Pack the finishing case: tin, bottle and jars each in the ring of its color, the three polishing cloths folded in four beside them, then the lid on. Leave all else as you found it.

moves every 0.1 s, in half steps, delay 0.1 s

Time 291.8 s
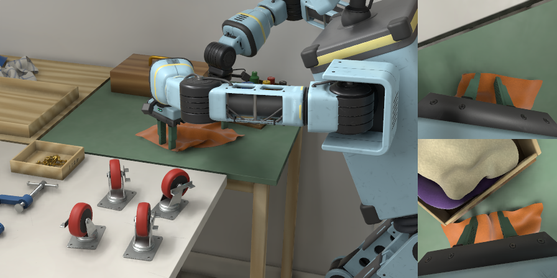C526 R508721728500600500561500420038e563637772 L471721692499600499432500574032e495655619

R502504499500500500490 L500484500
L504480499
R500506500500500500490 L505482496502500499506
L507486496
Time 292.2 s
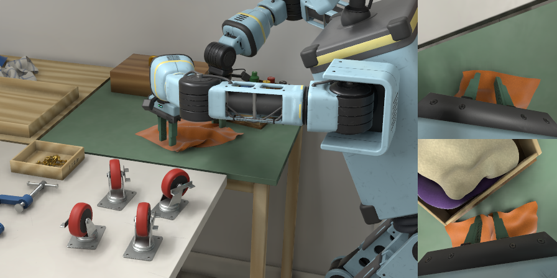C526 R507721728500600500561500420018e564637772 L472718691499600499432500573037e495653619

R500504500499500498496 L511488495500500500503
L515490494
R500504500500500500494 L517492493500500500503
R502504499500500500494 L517494493
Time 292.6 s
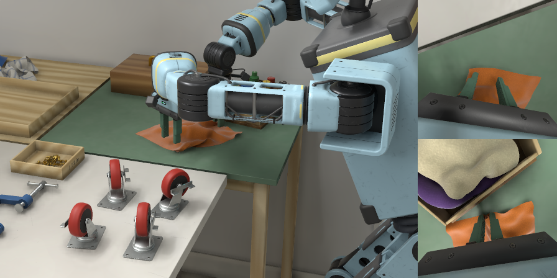C526 R507721728500600500561500421006e563637772 L474715690499600500432500574044e494651616

R502504499500500500495 L517496493499500498503
L517496493
L516496491
L513496494
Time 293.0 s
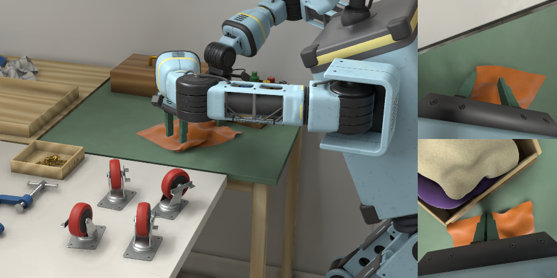C526 R507721728500600500561500421002e563637772 L478714689500600500432500573047e493651614

L508498498
L504500499
L502500499500500500504
L500500500
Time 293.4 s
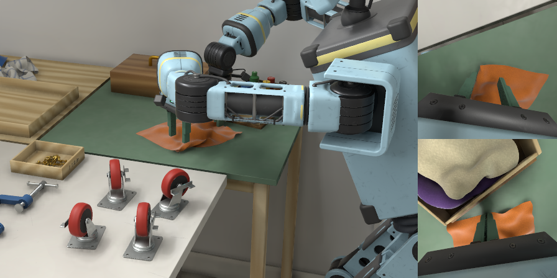C526 R507721728500600500561500421002e563637772 L480714688500600500432500573047e493650612

L498500501500500500497
hold
hold
hold
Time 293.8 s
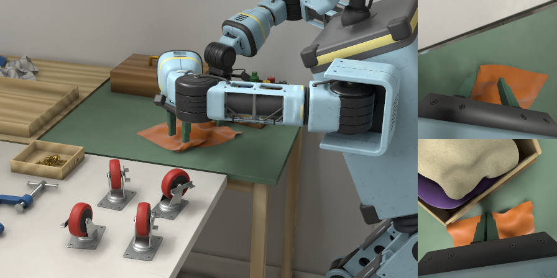C526 R507721728500600500561500421002e563637772 L480713688500600500432500573048e493650612

L502508499500502500500
L501514498
L501520496500504500500e499502498
L503524495500504500500
L503526497500504500500
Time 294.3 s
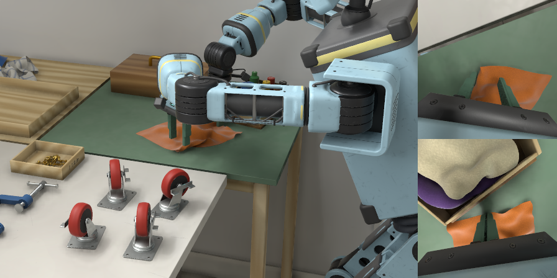C526 R507721728500600500561500421002e563637772 L480716687500600500434500575048e493651612

L503526495500506500500
L501520498
L501514498500502500500
hold
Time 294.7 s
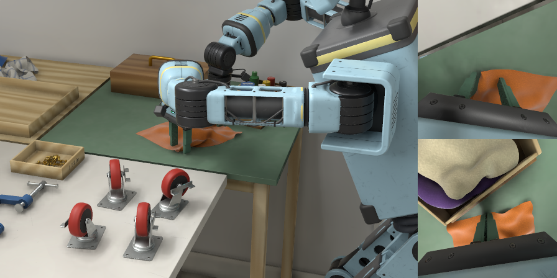C526 R507721728500600500561500421002e563637772 L481721687499600500436500577048e493654611

L500506500
hold
hold
L500506500498500499496
hold
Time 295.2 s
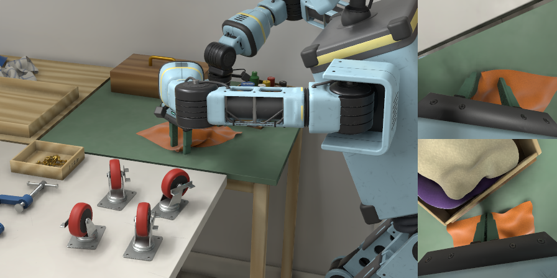C526 R507721728500600500561500421002e563637772 L481721687499600500436499577048e493654611

L499506498500500500493
L501506498
L501506498498500499492
L499506498498500499500
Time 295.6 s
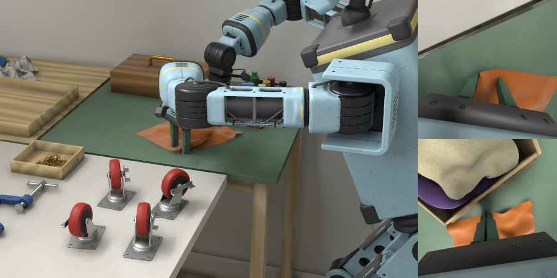C526 R507721728500600500561500421002e563637772 L481721687499600500437499577034e493654611

L499506498499500498503
hold
hold
L500506500498500501493
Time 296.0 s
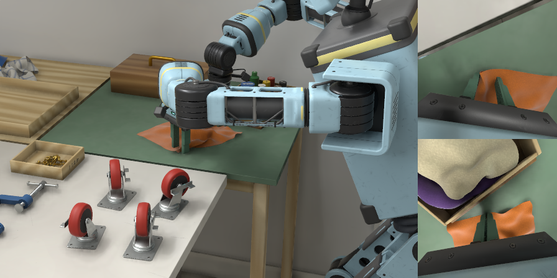C526 R508721728500600500561500421002e563637772 L481721687499600500437499577035e493654611

hold
hold
L500506500499500498504
hold
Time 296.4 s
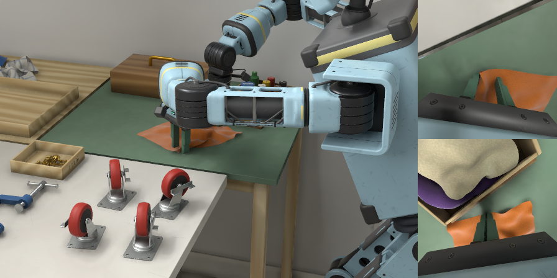C526 R508721728500600500561500421002e563637772 L481721687499600500437499577035e493654611

hold
L499506498498500501505
hold
L501506498499500498508
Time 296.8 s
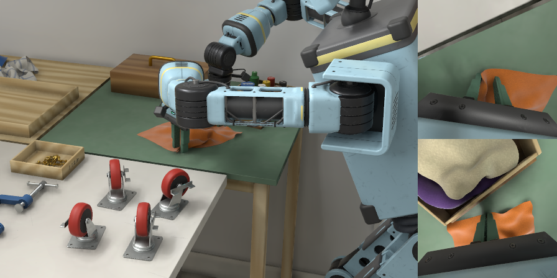C526 R508721728500600500561500421002e563637772 L481721687499600500437499578025e493654611

hold
hold
L500506500498500501494
hold
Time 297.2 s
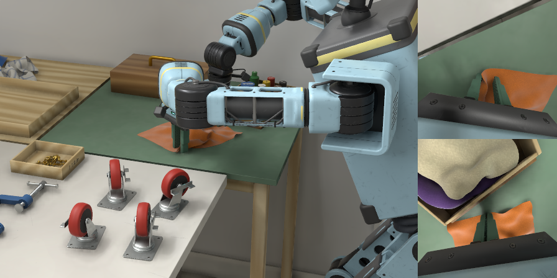C526 R507721728500600500561500421002e563637772 L481721687499600500437499578026e493654611

hold
hold
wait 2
L499506498499498498496
L499504498499498498490
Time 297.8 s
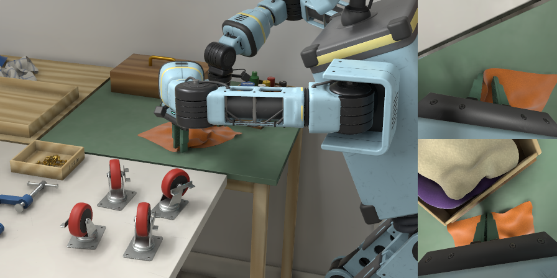C526 R508721728500600500561500421002e563637772 L481721687499600500437499578020e493654611

hold
hold
L499504498498500501503
L499504498498500501497
hold
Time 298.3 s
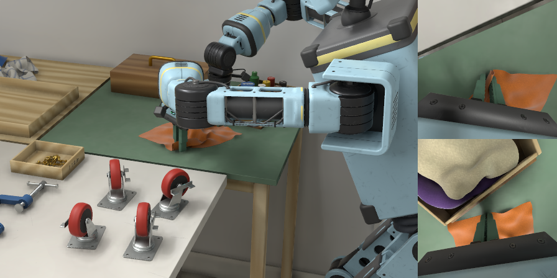C526 R507721728500600500561500421002e563637772 L481721687499600500436500577011e493654611

L500504500500500500504
hold
hold
L500504500499500498496
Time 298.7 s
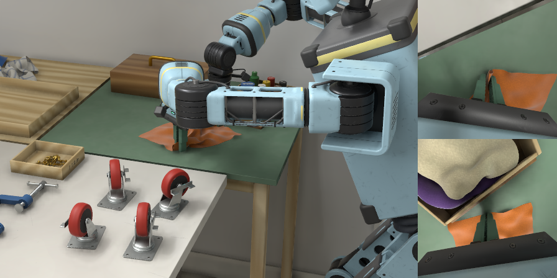C526 R508721728500600500561500421002e563637772 L481721687499600500437500577010e493654611

hold
hold
L500504500500500500505
L500504500500500500495
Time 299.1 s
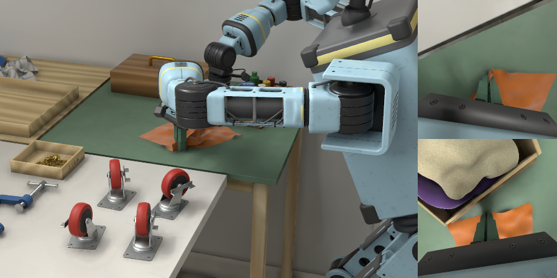C526 R507721728500600500561500421002e563637772 L481721687499600500437500577002e493654611

hold
hold
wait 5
L500494500
L501482502
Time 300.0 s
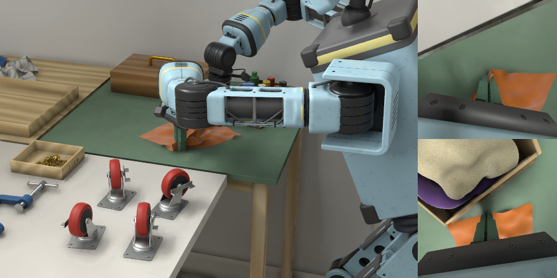C526 R507721728500600500561500421002e563637772 L481721687499600500437500577002e493654611

L499468502
L497458505
L497454505
L499456504
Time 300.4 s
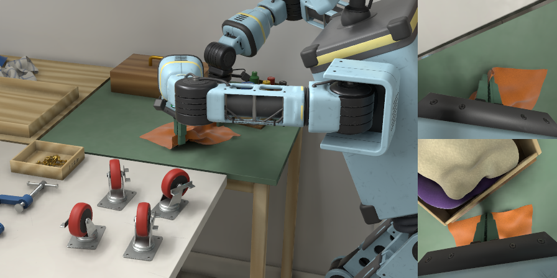C526 R507721728500600500561500421002e563637772 L480715687499600500437500577002e493651611

L499468502e500476506
L499478502
L498488501
hold
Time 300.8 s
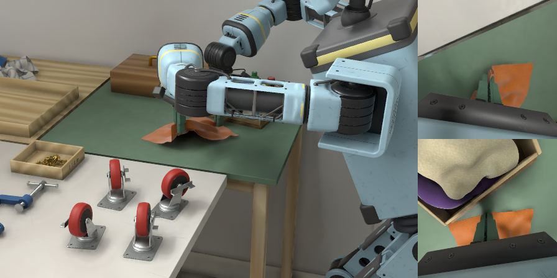C526 R507721728500600500561500421002e563637772 L480708688499600500437500577002e493646612

L500500500
hold
hold
L504502499495498497500
L509504495492494492500
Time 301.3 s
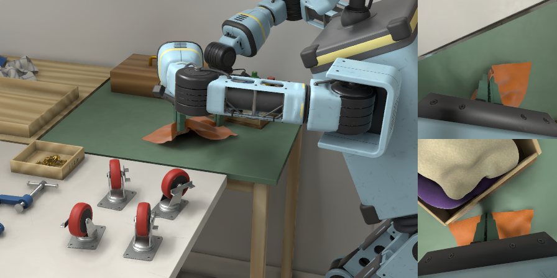C526 R507721728500600500561500421002e563637772 L480707688500600499436500577002e493646612

L513506494489490489500
L515506494486490485500
L517506493485490483500
L519506493485488483500
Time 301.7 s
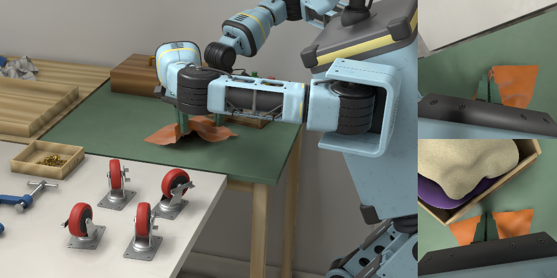C526 R507721728500600500561500421002e563637772 L483708686510599490432514572002e494647616

L516508491484488486500
L517508493484488486500
L517506493485488483500
L517504493485488483500
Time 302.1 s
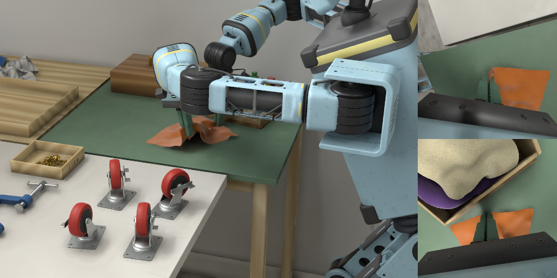C526 R507721728500600500561500421002e563637772 L487709685522595480428530563002e495649621

L513504494489490489500
L510504497492494492500
hold
hold
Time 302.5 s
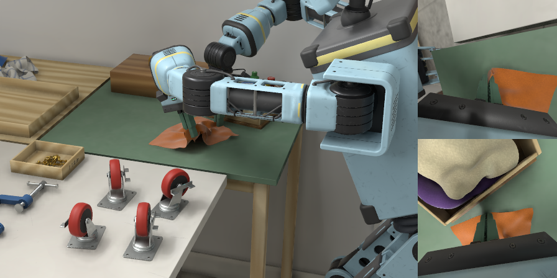C526 R507721728500600500561500421002e563637772 L490710684532591474427541555002e496652624

hold
L496504501
L493508504501500502500
L489514507503502503500
L486516508504502505500
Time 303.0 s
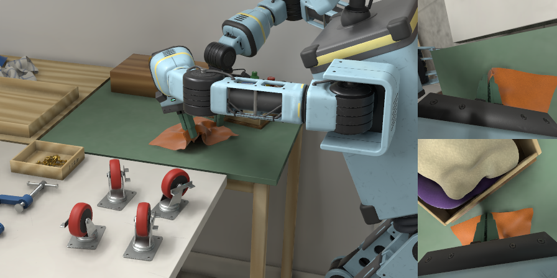C526 R507721728500600500561500421002e563637772 L489711684531592475427540555002e497652625

L486516510506502507500
L484516511506504509500
L482518511509504510500
L483516513509504510500
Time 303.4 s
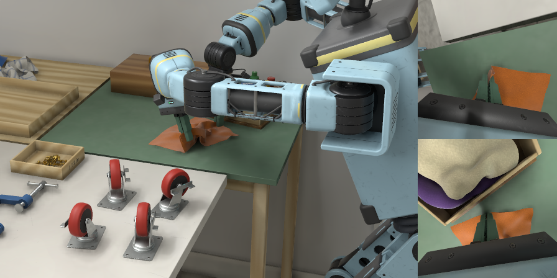C526 R507721728500600500561500421002e563637772 L486714686526594478427534559002e497653626

L485514512509502512500e497494490
L487514512510502514500
L488510509511502511500
L489510507511502511500
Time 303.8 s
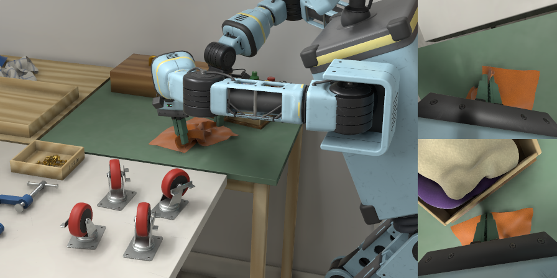C526 R507721728500600500561500421002e563637772 L482718689517597484425523563002e497653625

L489510507512502513500
L491510506509502512500
L493508506508502508500
L497504505506500507500
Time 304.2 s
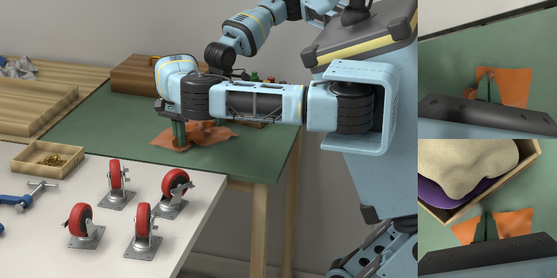C526 R507721728500600500561500421002e563637772 L480720690508599492425511565002e495653621

L499502502
hold
hold
L500500500
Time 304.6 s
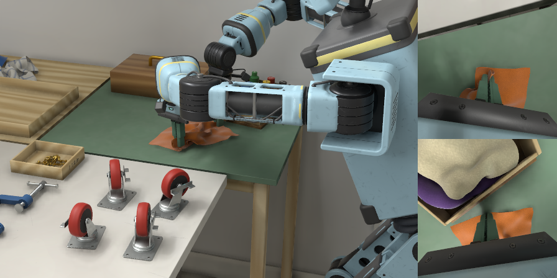C526 R507721728500600500561500421002e563637772 L480720691505600494425507566002e495653619

hold
L503494497
L507486496499498498500
L511480493
L514476490497496497500
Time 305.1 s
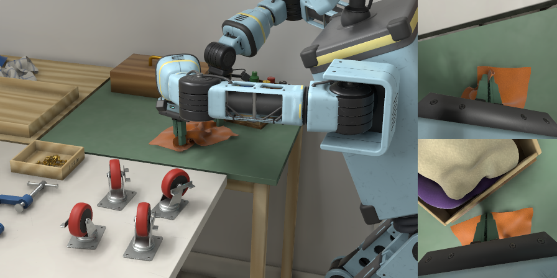C526 R507721728500600500561500421002e563637772 L481718690506600494424508565002e495653619

L520480488497496497500
L524488487497496497500
L527496484497496497500e496490486
L527502484497496497500
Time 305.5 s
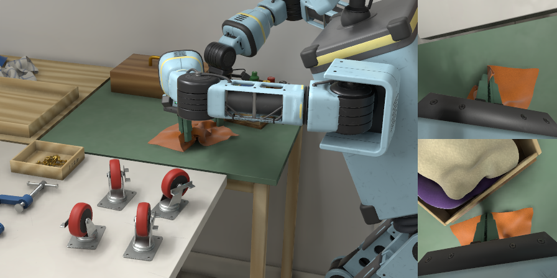C526 R507721728500600500561500421002e563637772 L486715687508599492423511562002e494651616

L527504486497496497500
L529506484
L527510484499498498500
L524514487
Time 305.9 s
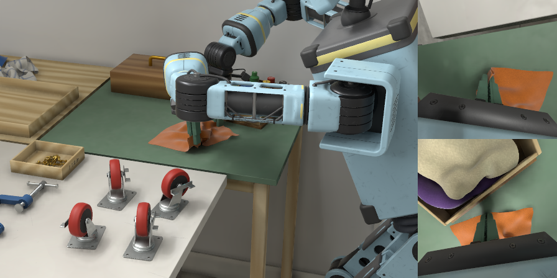C526 R507721728500600500561500421002e563637772 L492716684510599491421513560002e493650613

L518516491503500503500
L511518495506500509500
L502518499507500511500
L496514501509500512500
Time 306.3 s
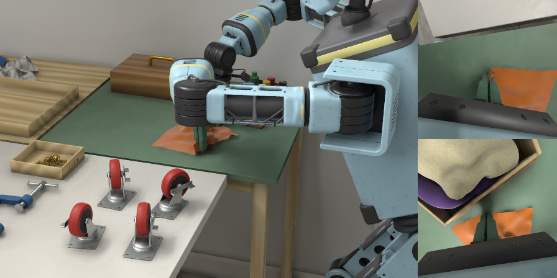C526 R507721728500600500561500421002e563637772 L495719682506600494421508561002e492652609

L497510503509500510500
L497506503506500507500
hold
hold
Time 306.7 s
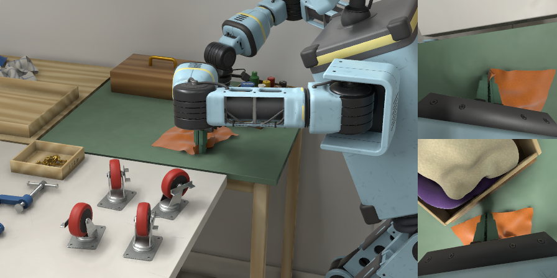C526 R507721728500600500561500421002e563637772 L495721683500600499421500561002e492652607

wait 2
L502496499497500497500
L503492497494500491500
L505486496491500488500
L505482496488500485500
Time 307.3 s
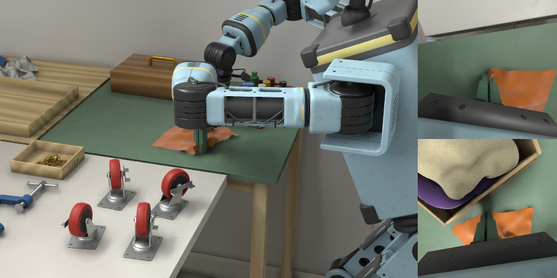C526 R507721728500600500561500421002e563637772 L495720682503600497421504561002e492652607

L505480496487500483500
L505482495488500485500e503490520
L505486496491500488500
L504490499494500491500
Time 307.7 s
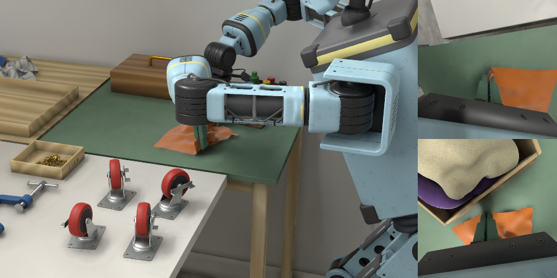C526 R507721728500600500561500421002e563637772 L496716681514598488422519560002e493651611

L501496498495500495500
hold
hold
L497504503502500499514
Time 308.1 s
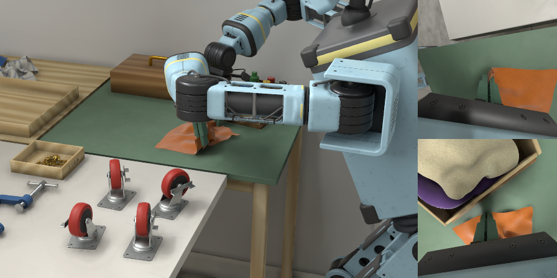C526 R507721728500600500561500421002e563637772 L497715681518597484423524559002e493651613

L493506506502500501527
L491506506503500503500
L492506508504500505526
L490506509504500507500
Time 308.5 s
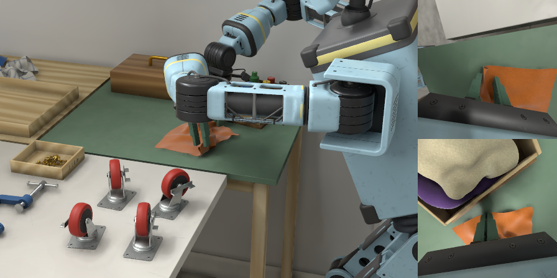C526 R507721728500600500561500421002e563637772 L496716682517597486423522559029e493651613

L489504507504500507500
L495502504503500503500
hold
hold
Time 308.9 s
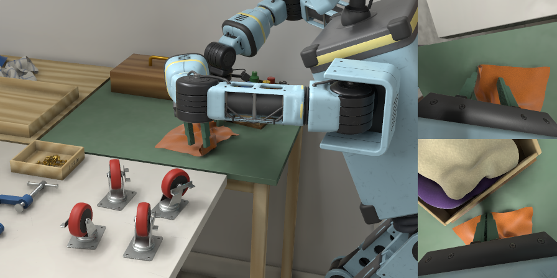C526 R507721728500600500561500421002e563637772 L494716683513598488422518560044e493651613

hold
L496488501502496501505
L494476502504492505507
L490468503506488509500
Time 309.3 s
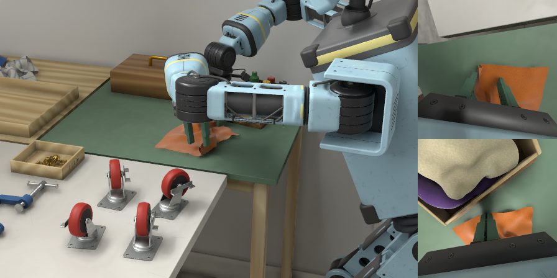C526 R507721728500600500561500421002e563637772 L493715683512599490420516558051e493651613

L486466502507484511504
L477478498508478512500
L474500495508474512500e496488478
L480524495505478509500
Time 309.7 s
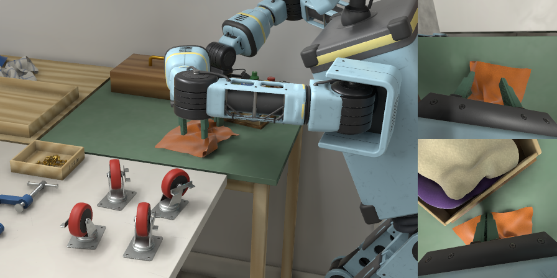C526 R507721728500600500561500421002e563637772 L490710683505600496412506547055e492647609

L489540499504488505500
L496548499501496504500
L500546500501498502504
L504538499
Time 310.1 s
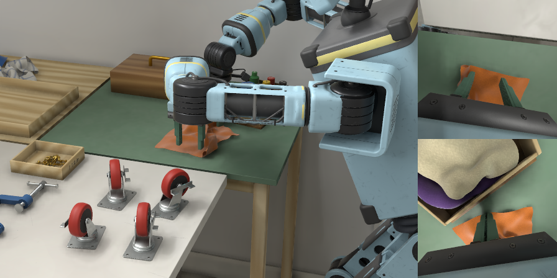C526 R507721728500600500561500421002e563637772 L488718683501600499408501539055e492650607

L504526499
L502512499500502500497
hold
L500510500500500500497
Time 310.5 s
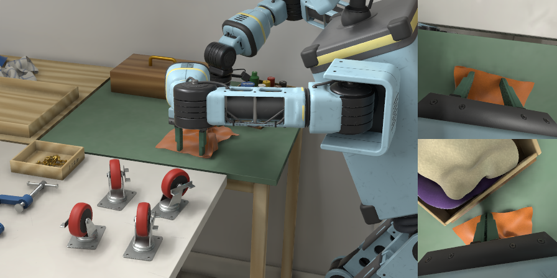C526 R508721728500600500561500421002e563637772 L488721683501600499408501540056e492652607

L500510500500500500490
hold
L499510498498500501509
hold
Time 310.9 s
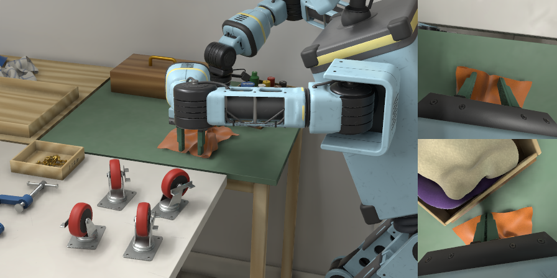C526 R508721728500600500561500421002e563637772 L488721683501600499408501540047e492652607

hold
L499510498500500500500
L499510498500500500496
hold
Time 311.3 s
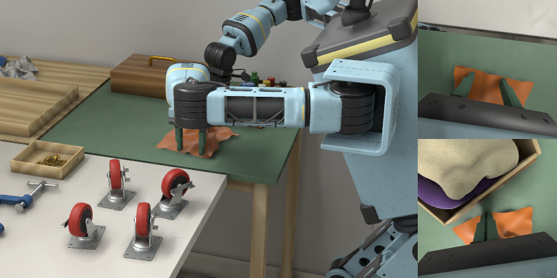C526 R508721728500600500561500421002e563637772 L488721683501600499408501539056e492652607

hold
hold
L499510498500500500497
hold
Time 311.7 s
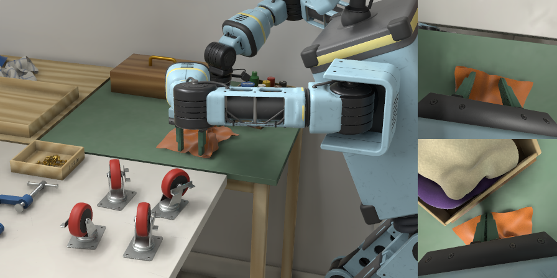C526 R508721728500600500561500421002e563637772 L488721683501600499408501539049e492652607

L499512498498500501497
hold
L498510499500500500496
hold
